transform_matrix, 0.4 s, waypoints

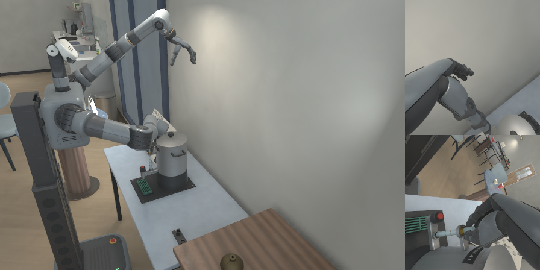R 432 18 278, 20 25 -95, -74 67 2, 7, tips 17 34 124, 24 57 125, 6 56 124, -13 41 60. L 632 -24 779, 0 0 -100, -100 0 0, 96, tips 17 13 122, 29 -106 123, 6 -107 125, -18 -107 121. Base. Camera 174 -1391 1115, 34 82 -46, 93 -38 2
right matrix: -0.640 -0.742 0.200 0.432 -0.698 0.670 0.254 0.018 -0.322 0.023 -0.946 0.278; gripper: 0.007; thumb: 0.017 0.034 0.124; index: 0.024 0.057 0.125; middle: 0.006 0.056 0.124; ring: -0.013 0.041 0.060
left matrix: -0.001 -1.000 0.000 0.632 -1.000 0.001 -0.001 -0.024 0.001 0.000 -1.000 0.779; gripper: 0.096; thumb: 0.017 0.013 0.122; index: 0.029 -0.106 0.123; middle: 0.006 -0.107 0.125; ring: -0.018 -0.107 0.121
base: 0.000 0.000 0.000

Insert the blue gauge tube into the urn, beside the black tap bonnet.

right matrix: -0.640 -0.742 0.200 0.432 -0.697 0.670 0.254 0.018 -0.322 0.023 -0.946 0.272; gripper: 0.000; thumb: 0.018 0.039 0.123; index: 0.024 0.053 0.124; middle: 0.006 0.055 0.124
